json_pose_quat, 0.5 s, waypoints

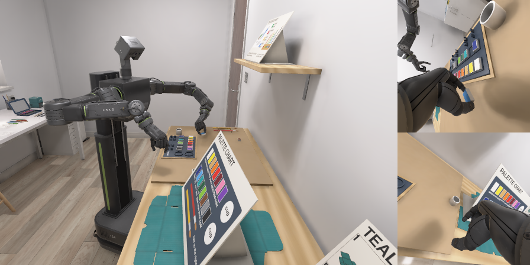R 461 -340 139, 0 0 -100, 100 2 0, 27, tips 12 12 105, 13 66 106, 5 37 62, -9 34 56, -18 33 50. L 497 131 60, 42 -24 -87, 51 86 1, 15, tips 13 -19 104, 13 -57 105, 5 -37 52, -8 -35 47, -18 -35 43. Base. Camera 921 -1113 563, -32 88 -36, 94 35 3
{"right": {"position": [0.461, -0.340, 0.139], "rotation": [0.002, -0.700, -0.714, 0.000], "gripper": 0.027, "thumb": [0.012, 0.012, 0.105], "index": [0.013, 0.066, 0.106], "middle": [0.005, 0.037, 0.062], "ring": [-0.009, 0.034, 0.056], "little": [-0.018, 0.033, 0.050]}, "left": {"position": [0.497, 0.131, 0.060], "rotation": [0.244, 0.255, 0.934, -0.061], "gripper": 0.015, "thumb": [0.013, -0.019, 0.104], "index": [0.013, -0.057, 0.105], "middle": [0.005, -0.037, 0.052], "ring": [-0.008, -0.035, 0.047], "little": [-0.018, -0.035, 0.043]}, "base": [0.000, 0.000, 0.000]}

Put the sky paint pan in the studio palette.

{"right": {"index": [0.013, 0.066, 0.105], "little": [-0.018, 0.033, 0.049]}, "left": {"position": [0.379, 0.074, 0.050], "rotation": [0.202, 0.549, 0.799, -0.142], "gripper": 0.001, "thumb": [0.015, -0.033, 0.101], "index": [0.015, -0.044, 0.101]}}
